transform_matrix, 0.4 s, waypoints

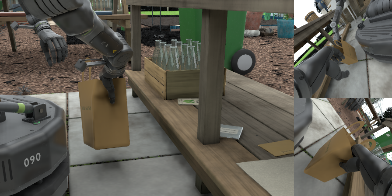R 356 -217 246, 22 1 -97, 57 81 14, 0, tips 15 42 123, 21 53 125, 4 53 124, -12 53 120, -24 51 106. L 428 117 329, -11 -32 -94, 32 89 -34, 44, tips 15 -17 124, 21 -76 125, 4 -76 125, -12 -77 122, -28 -78 109. Camera -448 -853 550, 81 51 -28, 53 -85 -1
right matrix: -0.791 0.570 0.222 0.356 0.587 0.810 0.011 -0.217 -0.173 0.139 -0.975 0.246; gripper: 0.000; thumb: 0.015 0.042 0.123; index: 0.021 0.053 0.125; middle: 0.004 0.053 0.124; ring: -0.012 0.053 0.120; little: -0.024 0.051 0.106
left matrix: -0.941 0.319 -0.115 0.428 0.339 0.886 -0.317 0.117 0.001 -0.337 -0.942 0.329; gripper: 0.044; thumb: 0.015 -0.017 0.124; index: 0.021 -0.076 0.125; middle: 0.004 -0.076 0.125; ring: -0.012 -0.077 0.122; little: -0.028 -0.078 0.109

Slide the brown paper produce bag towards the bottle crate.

right matrix: -0.791 0.570 0.222 0.356 0.587 0.810 0.012 -0.217 -0.173 0.140 -0.975 0.246; thumb: 0.016 0.047 0.121; index: 0.021 0.050 0.123; middle: 0.004 0.052 0.124
left matrix: -0.941 0.319 -0.116 0.428 0.339 0.886 -0.316 0.117 0.002 -0.336 -0.942 0.329; index: 0.021 -0.076 0.126
